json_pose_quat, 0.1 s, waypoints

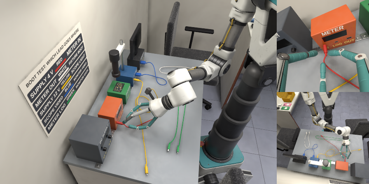R 577 30 866, 76 -15 -64, -63 -41 -66, 32, tips 0 -22 200, 20 12 199, -19 11 199. Base. Camera 624 592 1635, -12 -69 -71, -99 16 0
{"arm": {"position": [0.577, 0.030, 0.866], "rotation": [0.171, -0.745, 0.514, -0.390], "gripper": 0.032, "thumb": [0.000, -0.022, 0.200], "index": [0.020, 0.012, 0.199], "middle": [-0.019, 0.011, 0.199]}, "base": [0.000, 0.000, 0.000]}

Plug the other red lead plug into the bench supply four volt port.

{"arm": {"position": [0.563, 0.032, 0.880], "rotation": [0.189, -0.748, 0.460, -0.439], "middle": [-0.021, 0.012, 0.200]}}
